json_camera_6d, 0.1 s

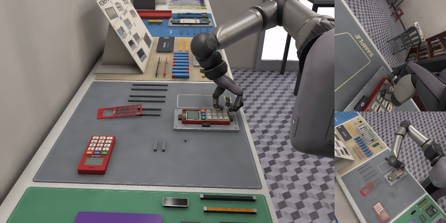R 166 1 893, -14 92 37, 99 16 -1, 6, tips 15 26 91, 15 52 92, 6 37 60, -8 34 54. Base. Camera 473, -1 -87 -50
{"arm": {"position": [0.166, 0.001, 0.893], "rotation": [0.074, -0.367, 0.927, 0.987, 0.162, -0.014], "gripper": 0.006, "thumb": [0.015, 0.026, 0.091], "index": [0.015, 0.052, 0.092], "middle": [0.006, 0.037, 0.060], "ring": [-0.008, 0.034, 0.054]}, "base": [0.000, 0.000, 0.000]}

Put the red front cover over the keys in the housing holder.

{"arm": {"position": [0.167, -0.004, 0.889], "rotation": [0.075, -0.368, 0.927, 0.987, 0.162, -0.015], "gripper": 0.006, "thumb": [0.015, 0.026, 0.091], "index": [0.014, 0.052, 0.092], "middle": [0.006, 0.037, 0.061], "ring": [-0.008, 0.034, 0.055]}, "base": [0.000, 0.000, 0.000]}
